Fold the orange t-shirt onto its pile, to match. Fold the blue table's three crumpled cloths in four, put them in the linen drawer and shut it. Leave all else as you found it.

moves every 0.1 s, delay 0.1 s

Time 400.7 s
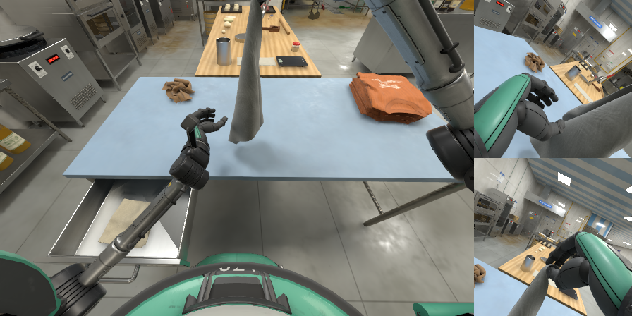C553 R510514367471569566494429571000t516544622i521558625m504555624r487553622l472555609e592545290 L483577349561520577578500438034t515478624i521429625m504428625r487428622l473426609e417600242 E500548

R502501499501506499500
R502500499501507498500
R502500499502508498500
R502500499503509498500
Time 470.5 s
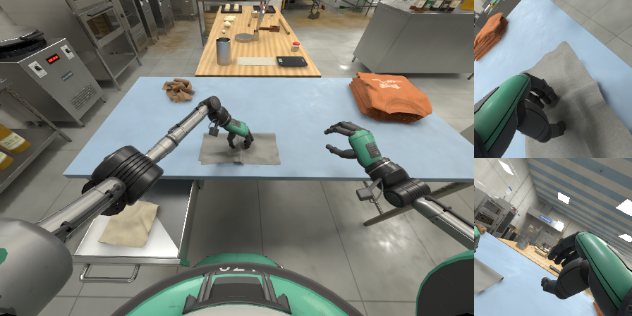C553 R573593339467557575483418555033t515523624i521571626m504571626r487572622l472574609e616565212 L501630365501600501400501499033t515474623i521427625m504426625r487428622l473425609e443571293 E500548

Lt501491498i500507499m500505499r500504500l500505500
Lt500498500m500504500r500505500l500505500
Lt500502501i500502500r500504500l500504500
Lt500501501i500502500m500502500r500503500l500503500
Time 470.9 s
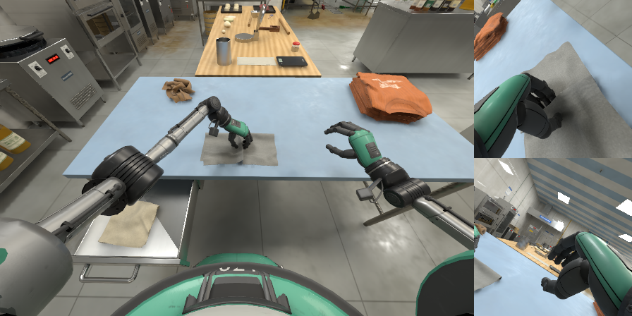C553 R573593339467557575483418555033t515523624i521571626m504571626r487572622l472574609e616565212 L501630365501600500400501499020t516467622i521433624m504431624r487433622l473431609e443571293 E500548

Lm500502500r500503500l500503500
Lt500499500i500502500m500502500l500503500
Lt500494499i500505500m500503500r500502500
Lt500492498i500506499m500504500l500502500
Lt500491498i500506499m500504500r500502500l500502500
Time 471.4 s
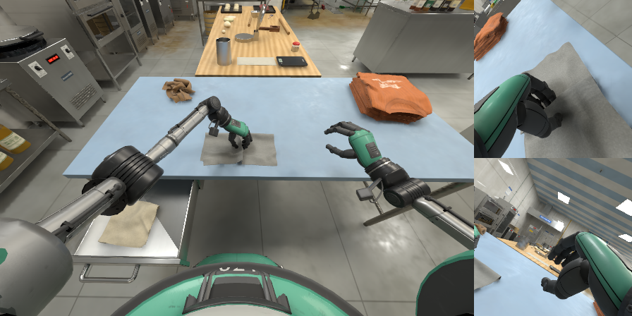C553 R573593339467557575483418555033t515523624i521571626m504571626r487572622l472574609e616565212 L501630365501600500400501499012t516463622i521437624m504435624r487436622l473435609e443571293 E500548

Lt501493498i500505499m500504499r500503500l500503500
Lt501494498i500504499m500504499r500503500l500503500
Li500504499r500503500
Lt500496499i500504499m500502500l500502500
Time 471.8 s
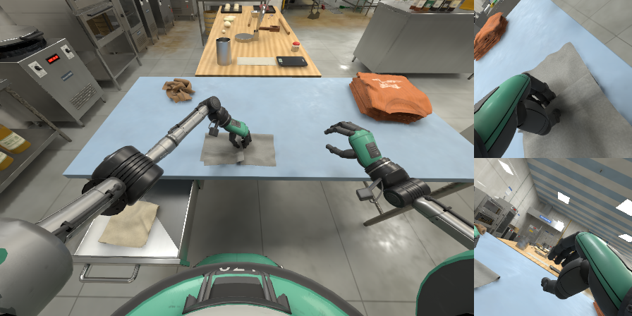C553 R573593339467557575483418555033t515523624i521571626m504571626r487572622l472574609e616565212 L501630365501600500400501499003t516458620i521440624m504439623r487440622l473438609e443571293 E500548

Lm500502500
Lt500495499i500504499r500502500
Li500505499m500502500l500501500
Lm500502500l500502500
Lt501494498i499506499m500503500r500502500
Ll500502500
Lt501493498i500506498m500503499
Li500507498r500502500l500502500
Lm500503499
Lt501492497
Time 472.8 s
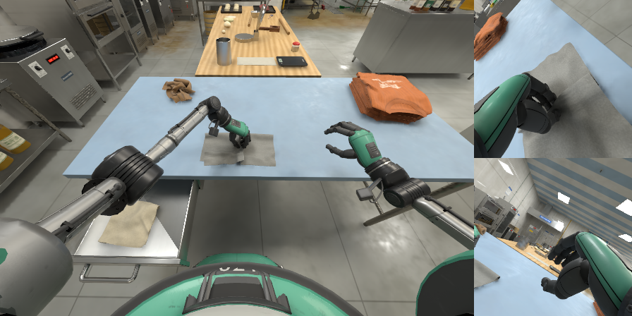C553 R573593339467557575483418555033t515523624i521571626m504571626r487572622l472574609e616565212 L501630365501600500400501499001t516458622i521441625m504442624r487445622l473443609e443571293 E500548

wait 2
L499501500
L499499500
L500495500t501491497i500508498m501503499r500501500
L500491500l500501500
L500488500
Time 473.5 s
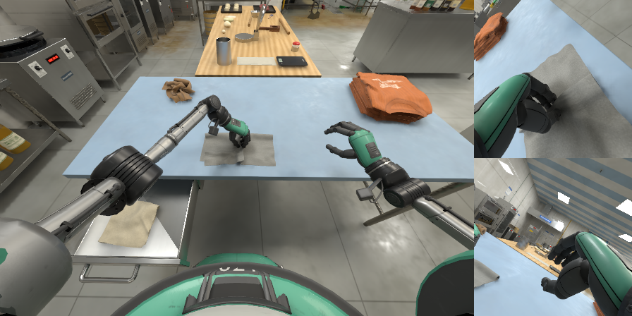C553 R573593338467557575483418555033t515523624i521571626m504571626r487572622l472574609e616565212 L501628365500600500400500499000t516457622i521442625m504443624r487445622l473443609e443571293 E500548

L500485500i499508497m500503499r500501499l500501500
L500483500
L499481500t500491496
L500479500e493494503
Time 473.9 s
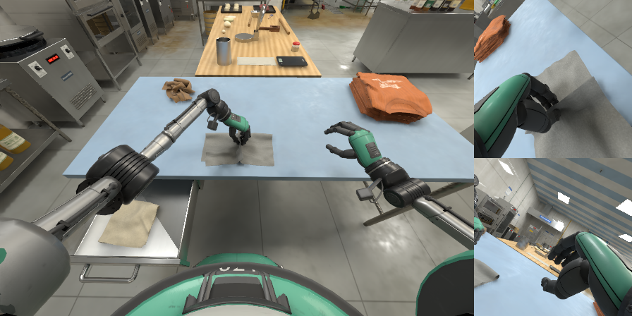C553 R573593339467557575483418555033t515523624i521571626m504571626r487572622l472574609e616565212 L501621365500600500400500499000t516457622i521443625m504444624r487446621l473444609e440570293 E500548

L500478499
L500477499
L500476500499501500500
L499475500500502500500
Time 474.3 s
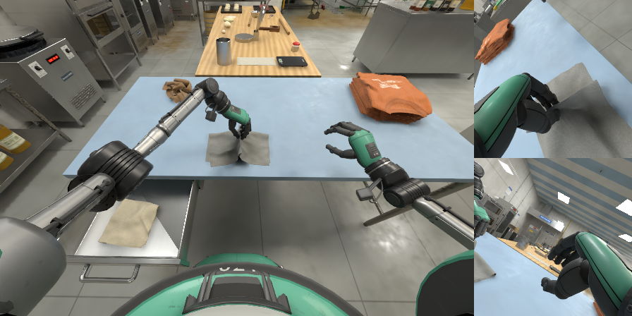C553 R573593339467557575483418555033t515523624i521571626m504571626r487572622l472574609e616565212 L501611365500600500400500500000t516458622i521443625m504444624r487446621l473444609e438567295 E500548

L499475498500503500500
L499475497500503500500
L498474497500503500500
L498475497
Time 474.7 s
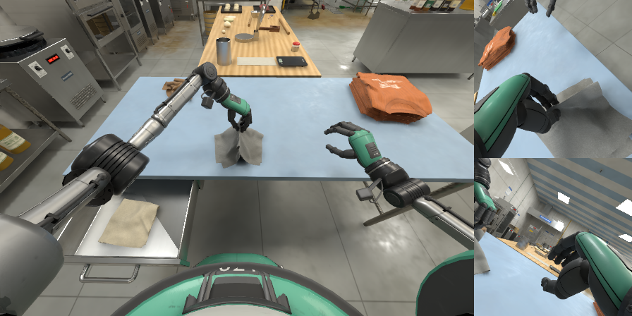C553 R573593339467557575483418555033t515523624i521571626m504571626r487572622l472574609e616565212 L500601364500600501400500504000t516458622i521443625m504444624r487446621l473444609e436564296 E500548

L498476496499502500500
L498477495499503500500
L497477496500503500500
L497479496500502500500
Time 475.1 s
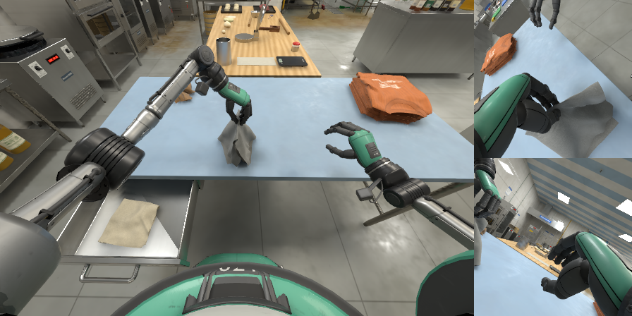C553 R573593339467557575483418555033t515523624i521571626m504571626r487572622l472574609e616565212 L499592363501600500400501507000t516458622i521443625m504444624r487446621l473444609e435562297 E500548

L497480495500502500500
L498483496500502500500
L498485496
L498487497500501500500
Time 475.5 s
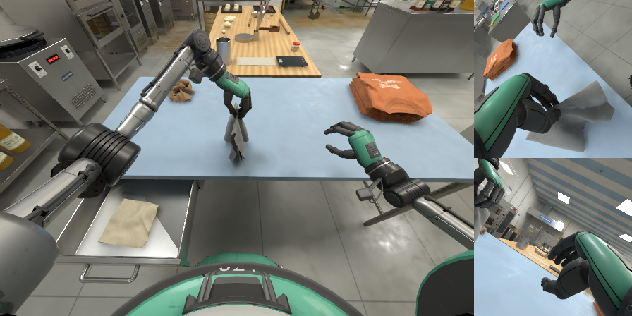C553 R573593339467557575483418555033t515523624i521571626m504571626r487572622l472574609e616565212 L498583361501600500400501510000t516458622i521443625m504444624r487446621l473444609e434560298 E500548

L498489497
L499493498499501500500
L499496499
L500498499500501500500
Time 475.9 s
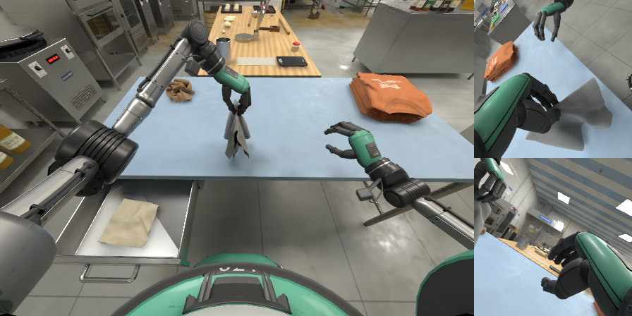C553 R573593339467557575483418555033t515523624i521571626m504571626r487572622l472574609e616565212 L498580360501600500401501511000t516458622i521443625m504444624r487446621l473444609e434559298 E500548

hold
hold
hold
hold
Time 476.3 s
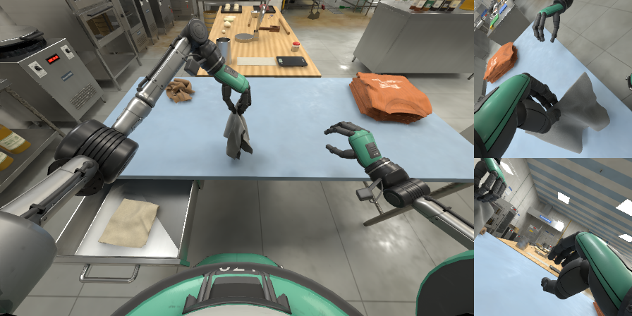C553 R573593339467557575483418555033t515523624i521571626m504571626r487572622l472574609e616565212 L497580360501600500401501511000t516458622i521443625m504444624r487446621l473444609e434559298 E500548

hold
L500499500
hold
hold
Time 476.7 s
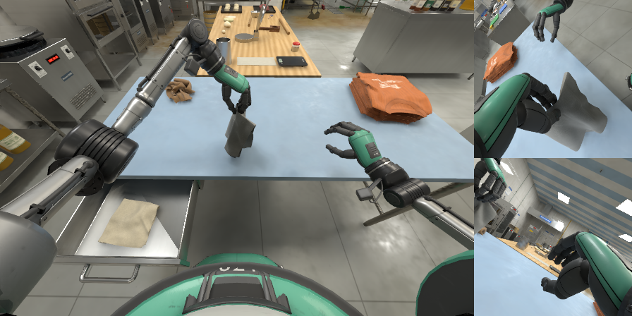C553 R573593339467557575483418555033t515523624i521571626m504571626r487572622l472574609e616565212 L497580360501600500401501511000t516458622i521443625m504444624r487446621l473444609e434558298 E500548

hold
hold
hold
hold
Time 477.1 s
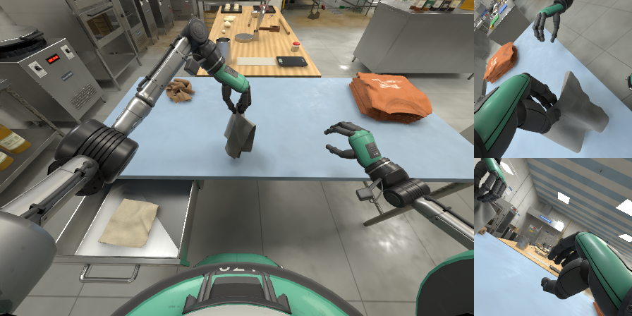C553 R573593339467557575483418555033t515523624i521571626m504571626r487572622l472574609e616565212 L497580360501600500401501511000t516458622i521443625m504444624r487446621l473444609e434558298 E500548

hold
hold
hold
hold
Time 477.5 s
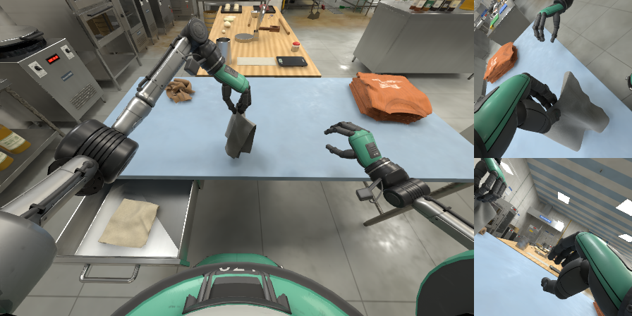C553 R573593339467557575483418555033t515523624i521571626m504571626r487572622l472574609e616565212 L497580360501600500401501511000t516458622i521443625m504444624r487446621l473444609e434558298 E500548

hold
hold
hold
hold
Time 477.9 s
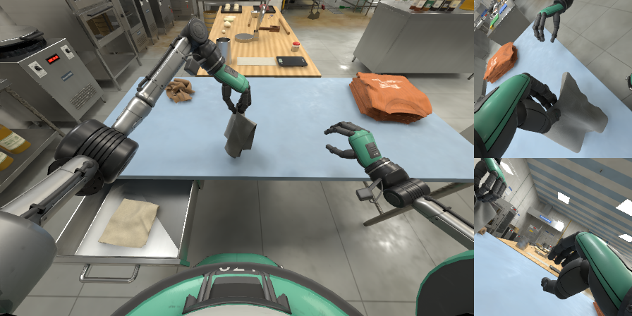C553 R573593339467557575483418555033t515523624i521571626m504571626r487572622l472574609e616565212 L497580360501600500401501511000t516458622i521443625m504444624r487446621l473444609e434558298 E500548

hold
hold
hold
hold
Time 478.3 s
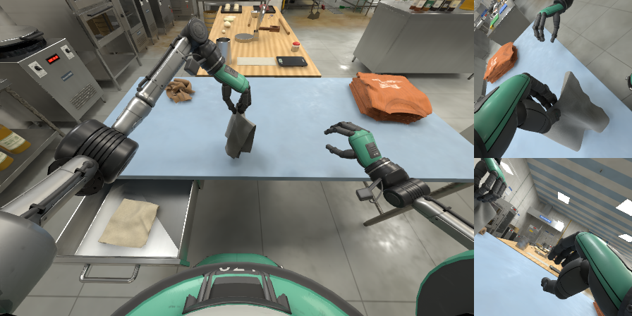C553 R573593339467557575483418555033t515523624i521571626m504571626r487572622l472574609e616565212 L497580360501600500401501511000t516458622i521443625m504444624r487446621l473444609e434558298 E500548

hold
hold
hold
hold
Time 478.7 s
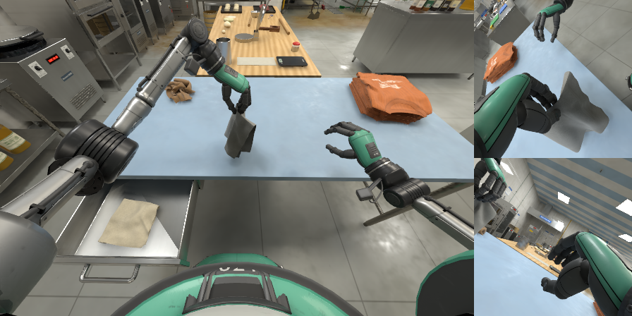C553 R573593339467557575483418555033t515523624i521571626m504571626r487572622l472574609e616565212 L497580360501600500401501511000t516458622i521443625m504444624r487446621l473444609e434558298 E500548

hold
hold
hold
hold
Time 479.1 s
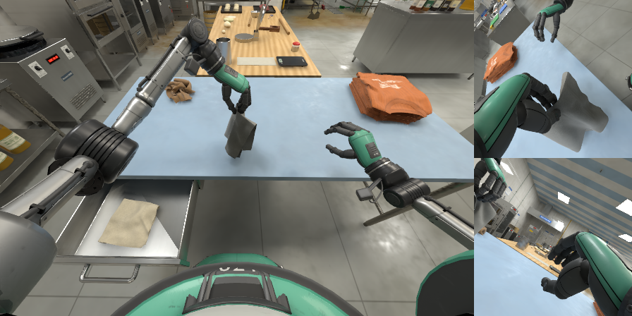C553 R573593339467557575483418555033t515523624i521571626m504571626r487572622l472574609e616565212 L497580360501600500401501511000t516458622i521443625m504444624r487446621l473444609e434558298 E500548

hold
hold
hold
hold
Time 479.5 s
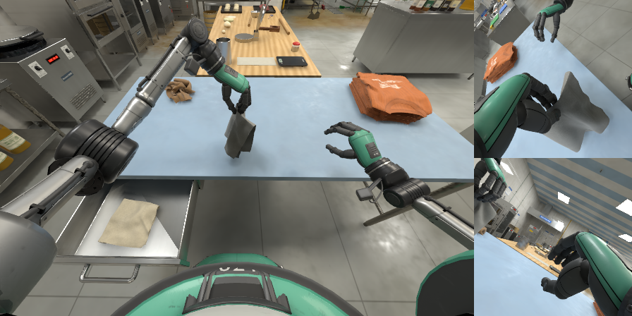C553 R573593339467557575483418555033t515523624i521571626m504571626r487572622l472574609e616565212 L497580360501600500401501511000t516458622i521443625m504444624r487446621l473444609e434558298 E500548

hold
hold
hold
hold
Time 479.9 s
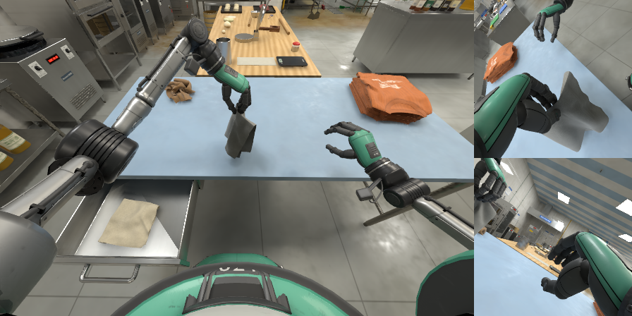C553 R573593339467557575483418555033t515523624i521571626m504571626r487572622l472574609e616565212 L497580360501600500401501511000t516458622i521443625m504444624r487446621l473444609e434558298 E500548

hold
hold
hold
hold
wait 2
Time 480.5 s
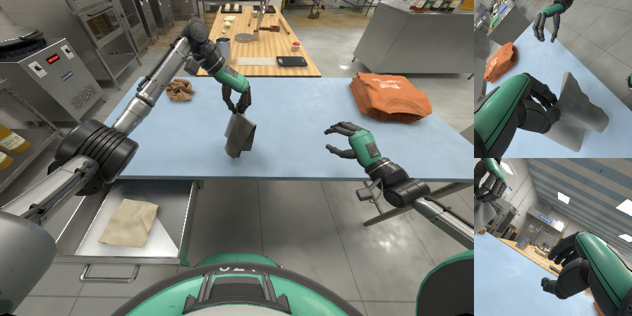C553 R573593339467557575483418555033t515523624i521571626m504571626r487572622l472574609e616565212 L497580360501600500401501511000t516458622i521443625m504444624r487446621l473444609e434558298 E500548

hold
hold
hold
L496499495
L493499490
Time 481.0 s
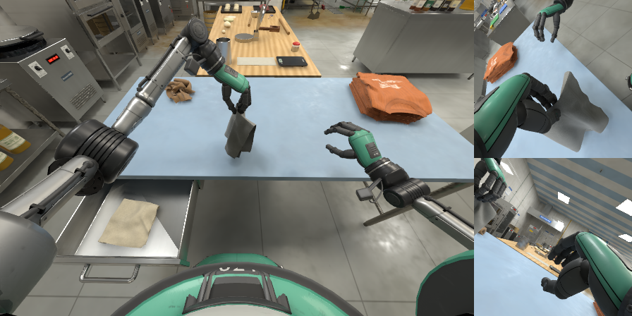C553 R573593339467557575483418555033t515523624i521571626m504571626r487572622l472574609e616565212 L497580359500600500401500511000t516458622i521443625m504444624r487446621l473444609e433559298 E500548

L491499488500501500500
L490499487
L489499486500501500500e483506494
L488499485
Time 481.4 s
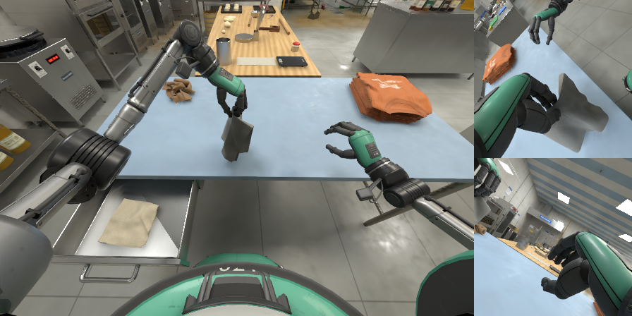C553 R573593339467557575483418555033t515523624i521571626m504571626r487572622l472574609e616565212 L493579354501600501401500513000t516458622i521443625m504444624r487446621l473444609e427562296 E500548

L487499484499501500500
L487498484
L487499483500501500500
L486499482500502500500
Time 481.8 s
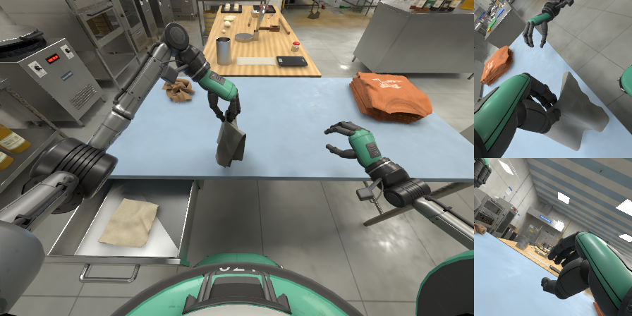C553 R573593338467557575483418555033t515523624i521571626m504571626r487572622l472574609e616565212 L488579348501600500401501513000t516458622i521443625m504444624r487446621l473444609e422564293 E500548

L485499481
L485499481
L484500481499501500500
L483499481499502500500
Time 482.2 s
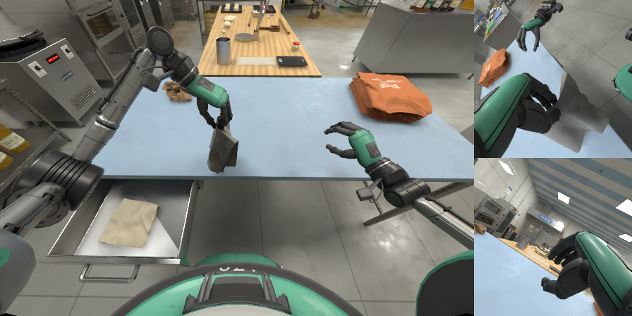C553 R573593338467557575483418555033t515523624i521571626m504571626r487572622l472574609e616565212 L481579339501600501401501515000t516458622i521443625m504444624r487446621l473444609e413568287 E500548

L484499480500502500500
L483500480500502500500
L483500479
L482499479499502501500
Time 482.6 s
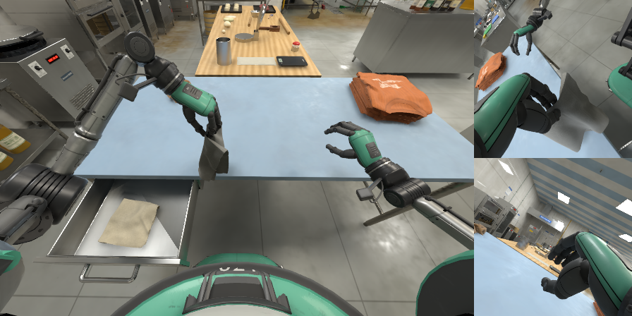C553 R573593338467557575483418555033t515523624i521571626m504571626r487572622l472574609e616565212 L474579332501600501402501518000t516458622i521443625m504444624r487446621l473444609e407570282 E500548

L482500480
L482500480500501500500
L481501479500501500500
L480501479499501500500
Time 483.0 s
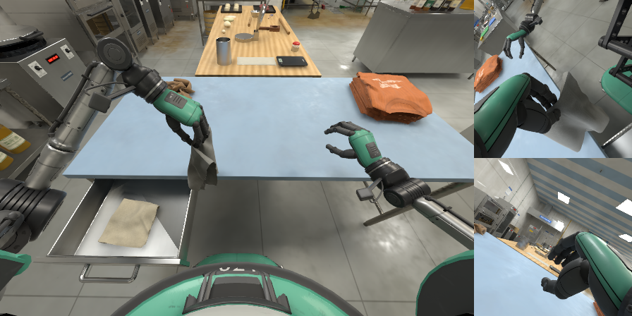C553 R573593338467557575483418555033t515523624i521571626m504571626r487572622l472574609e616565212 L465579322500600501402500520000t516458622i521443625m504444624r487446621l473444609e397571273 E500548

L479503479499501500500
L479504478
L478506478500501500500
L478507478
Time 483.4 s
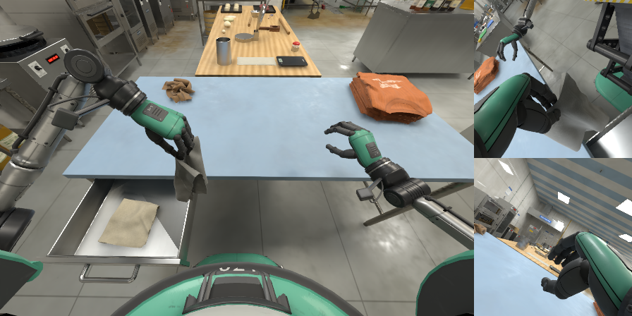C553 R573593338467557575483418555033t515523624i521571626m504571626r487572622l472574609e616565212 L458580314501600501402500521000t516458622i521443625m504444624r487446621l473444609e391571266 E500548

L479508479499501500500
L480508481
L482509483499502501500
L484510484
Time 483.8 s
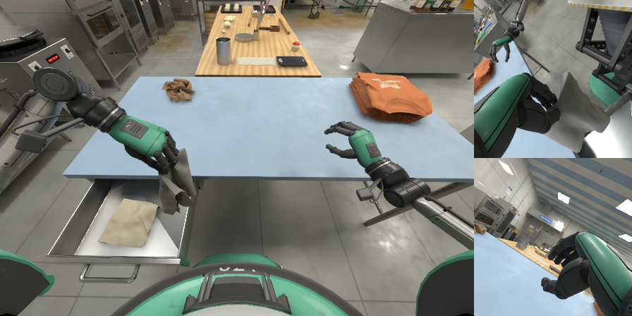C553 R573593339467557575483418555033t515523624i521571626m504571626r487572622l472574609e616565212 L448584305500600500403500522000t516458622i521443625m504444624r487446621l473444609e381568251 E500548

L486511487500501500500
L488512490
L491514492
L493516493
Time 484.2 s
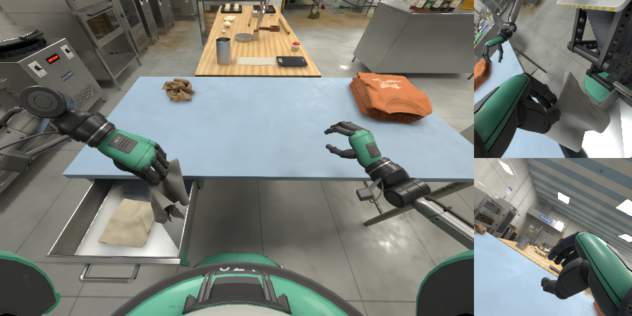C553 R573593339467557575483418555033t515523624i521571626m504571626r487572622l472574609e616565212 L443590300501600501403501523000t516458622i521443625m504444624r487446621l473444609e378566242 E500548

L495519493
L495522493
L495524494
L496524495
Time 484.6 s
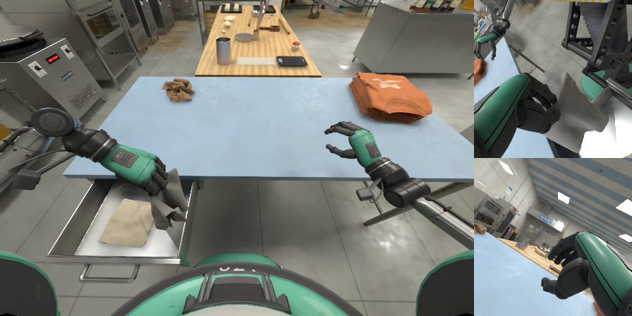C553 R573593338467557575483418555033t515523624i521571626m504571626r487572622l472574609e616565212 L440598298501600500403500523000t516458622i521443625m504444624r487446621l473444609e377566237 E500548

L496525496
L495524497
L495522498
L495520499
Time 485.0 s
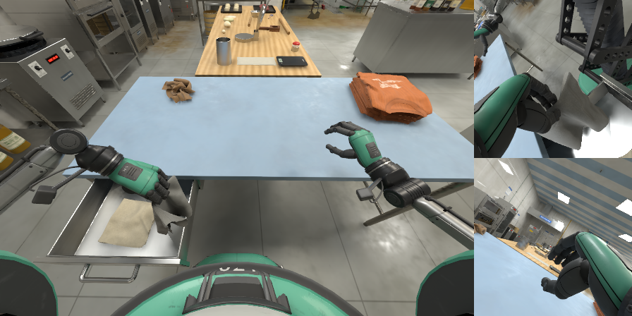C553 R573593338467557575483418555033t515523624i521571626m504571626r487572622l472574609e616565212 L438609296500600500403500523000t516458622i521443625m504444624r487446621l473444609e378568231 E500548

L494518499
L492516500
L491514500
L491513500500500499500
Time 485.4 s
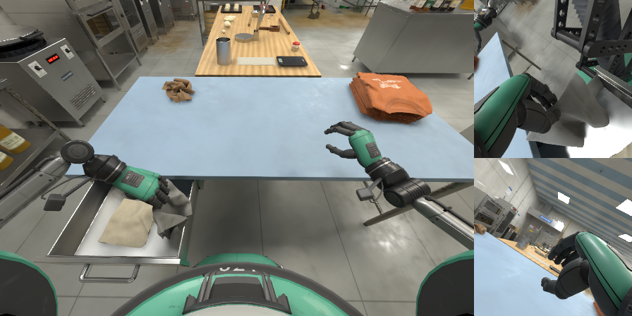C553 R573593338467557575483418555033t515523624i521571626m504571626r487572622l472574609e616565212 L435616296500600500403500523000t516458622i521443625m504444624r487446621l473444609e379569230 E500548

L490512501
L490512501
L489511500
L489511500500500499500
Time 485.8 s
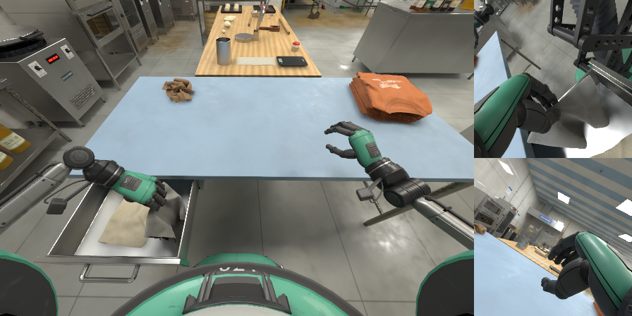C553 R573593338467557575483418555033t515523624i521571626m504571626r487572622l472574609e616565212 L431622296501600500403501523000t516458622i521443625m504444624r487446621l473444609e379570228 E500548

L488510501
L487510500500501499500
L485509500
L484509501501501499500
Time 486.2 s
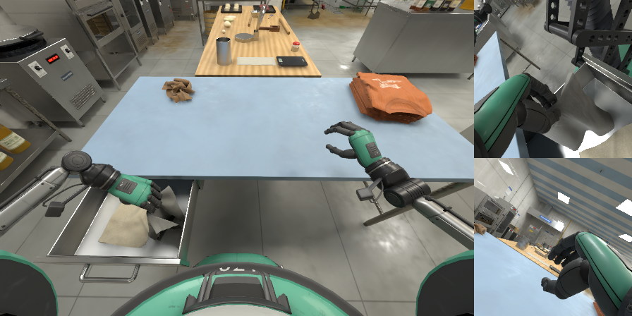C553 R573593338467557575483418555033t515523624i521571626m504571626r487572622l472574609e616565212 L426626296503600500403503524000t516458622i521443625m504444624r487446621l473444609e379570227 E500548

L484509501
L484509500
L484508500500500499500
L484507501501501499500
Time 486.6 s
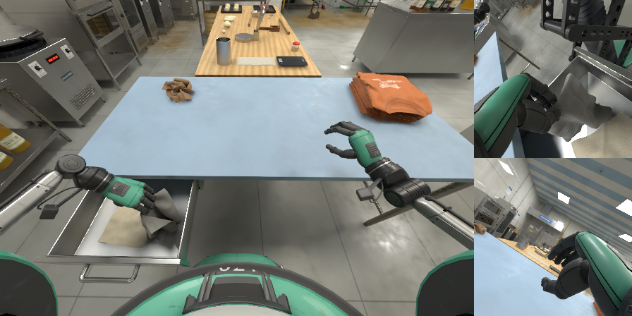C553 R573593338467557575483418555033t515523624i521571626m504571626r487572622l472574609e616565212 L418630297505600501403504525000t516458622i521443625m504444624r487446621l473444609e379570226 E500548

L485507501501501499500
L486508501
L487508500500500499500
L488507500
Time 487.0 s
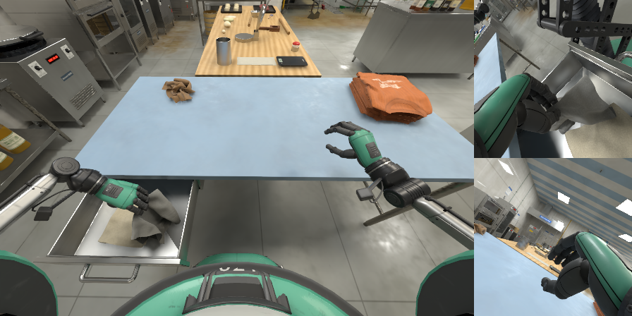C553 R573593338467557575483418555033t515523624i521571626m504571626r487572622l472574609e616565212 L413633297506600502403505525000t516458622i521443625m504444624r487446621l473444609e380570225 E500548

L488506500501501499500
L489506501501501499500
L489507501
L490507500500500499500
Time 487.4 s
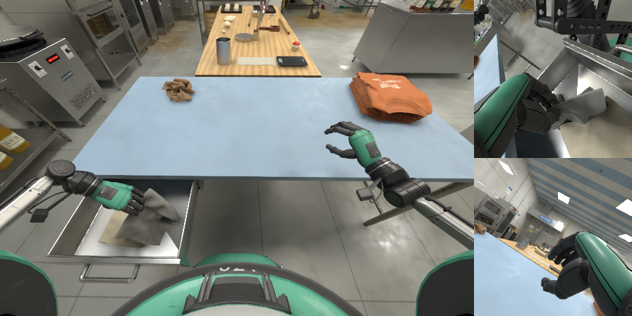C553 R573593339467557575483418555033t515523624i521571626m504571626r487572622l472574609e616565212 L408636297508600503404507526000t516458622i521443625m504444624r487446621l473444609e380571226 E500548

L490506500
L490505500500501499500
L491504501501501499500
L492504501
